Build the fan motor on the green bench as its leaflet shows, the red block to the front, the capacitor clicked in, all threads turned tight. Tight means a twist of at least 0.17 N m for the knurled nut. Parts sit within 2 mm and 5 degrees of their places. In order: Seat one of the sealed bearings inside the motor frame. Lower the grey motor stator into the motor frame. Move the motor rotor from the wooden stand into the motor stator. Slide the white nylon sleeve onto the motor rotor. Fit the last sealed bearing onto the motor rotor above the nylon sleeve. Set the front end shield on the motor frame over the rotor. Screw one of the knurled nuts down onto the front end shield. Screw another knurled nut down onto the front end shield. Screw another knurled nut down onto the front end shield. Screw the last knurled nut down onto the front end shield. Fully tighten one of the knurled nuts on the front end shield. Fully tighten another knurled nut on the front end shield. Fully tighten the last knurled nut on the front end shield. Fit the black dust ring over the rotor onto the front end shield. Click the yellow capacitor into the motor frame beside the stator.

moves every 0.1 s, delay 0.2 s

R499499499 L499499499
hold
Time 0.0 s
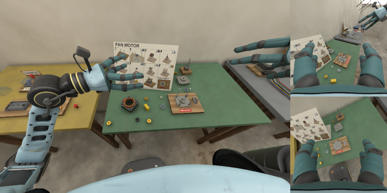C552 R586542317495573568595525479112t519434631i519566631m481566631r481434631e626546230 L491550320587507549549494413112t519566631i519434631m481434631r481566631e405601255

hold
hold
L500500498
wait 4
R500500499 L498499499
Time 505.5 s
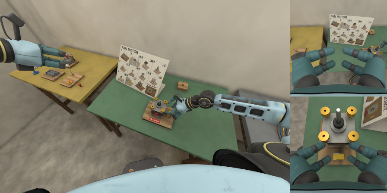C552 R538624331440577524537499593048t518466617i519531615m481530615r481472614e624557271 L426550339535558574590500457014t519515609i519485609m481485609r481515609e376560241

R490475502t500500499
R495489501m500501500
R498497500
Rt500499500
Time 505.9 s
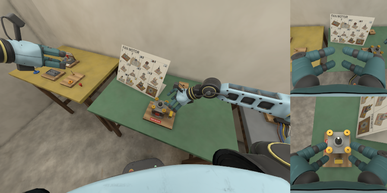C552 R536613332441577524537500593047t518468615i519532615m481532615r481468615e627555271 L427551339535558574590500457014t519515609i519485609m481485609r481515609e378560241

hold
hold
hold
hold
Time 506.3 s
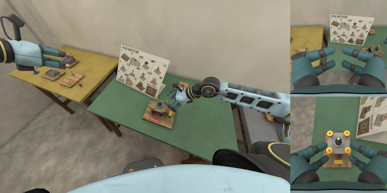C552 R535613333440577524537500593047t518469615i519532615m481532615r481468615e626556272 L426551339535558574590500457014t519515609i519485609m481485609r481515609e378560241

hold
hold
R500500499
hold
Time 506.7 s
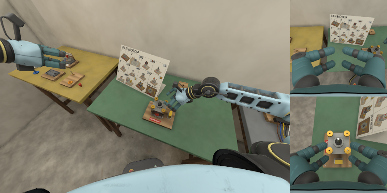C552 R535613333440577524537500593047t518469615i519532615m481532615r481468615e626556272 L426551339535558574590500457014t519515609i519485609m481485609r481515609e378560241

hold
hold
hold
hold
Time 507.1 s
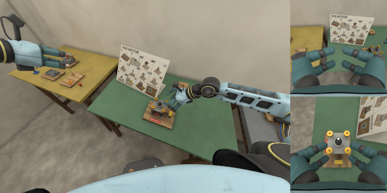C552 R535613333440577524537500593047t518469615i519532615m481532615r481468615e626556272 L426551339535558574590500457014t519515609i519485609m481485609r481515609e378560241

done
